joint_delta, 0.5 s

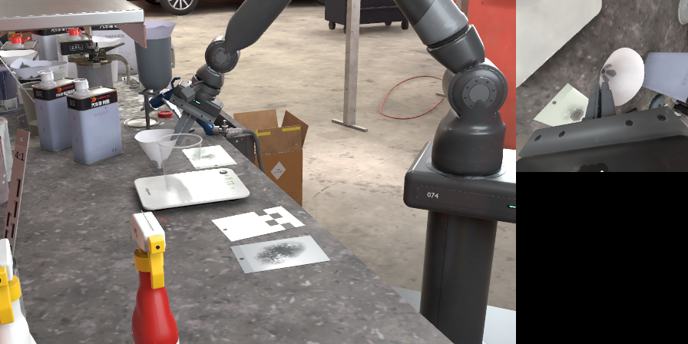R joints 73 31 2 108 -2 11 91, 258 -619 74, 17 -47 -87, 29 -82 50, 3. Camera 1507 146 538, -85 -38 -36, -41 91 -1

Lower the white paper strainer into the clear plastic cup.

R530441537477478584511497
